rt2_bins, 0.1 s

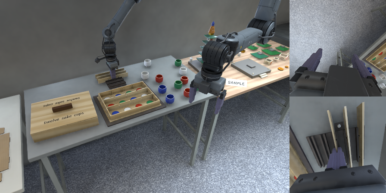R 237 -495 34, -1 0 -100, -42 -91 0, 3. L 415 207 268, 0 0 -100, 0 -100 0, 94. Base. Camera 1028 411 770, -62 -50 -61, -62 78 0

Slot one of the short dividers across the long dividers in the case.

0 128 128 136 128 128 129 254 128 128 128 128 128 128 0 128 128 128
